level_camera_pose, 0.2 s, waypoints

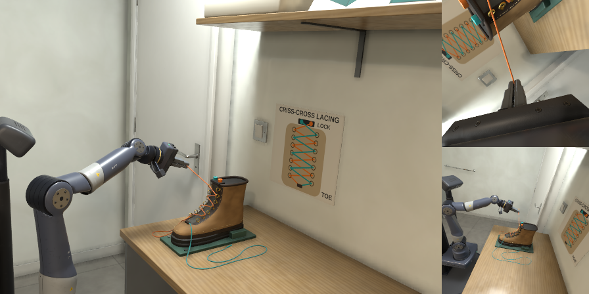R -109 401 1511, 74 33 58, -43 90 5, 1. Base. Camera 642, 1 21 98, 100 -6 0
R473600628574533558457590505001 B500500500

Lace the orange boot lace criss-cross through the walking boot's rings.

R468598631573531561456590507000
